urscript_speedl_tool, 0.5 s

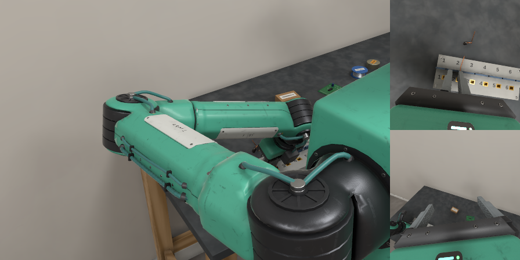R 418 264 980, -64 47 61, 59 -21 78, 110. L 151 709 802, -20 91 37, 88 1 47, 15. Camera 1601, -4 59 80, 100 6 0

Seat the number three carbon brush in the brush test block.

speedl(in_tool([0.000, -0.001, -0.001, 0.00, 0.00, 0.00]), a=5) # right
rq_move(0) # right
speedl(in_tool([0.059, 0.028, -0.001, 0.28, -0.17, 0.28]), a=5) # left
rq_move(221) # left
